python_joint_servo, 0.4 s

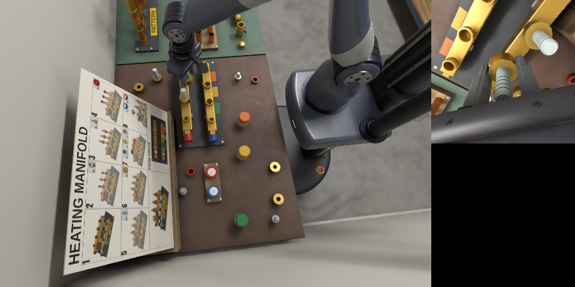R joints 10 40 83 0 57 -151, 527 -82 139, -1 0 -100, 62 78 -1, 34. Torso joints 519. Base. Camera 507 369 801, -6 -31 -95, -99 12 3
arm.servo_j([0.175, 0.697, 1.454, 0.000, 1.001, -2.644])
arm.gripper.move(0.034)
torso.move(0.519)
base.move(0.000, 0.000, 0.000)

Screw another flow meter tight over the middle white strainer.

arm.servo_j([0.198, 0.750, 1.385, -0.001, 1.011, -2.714])
arm.gripper.move(0.026)
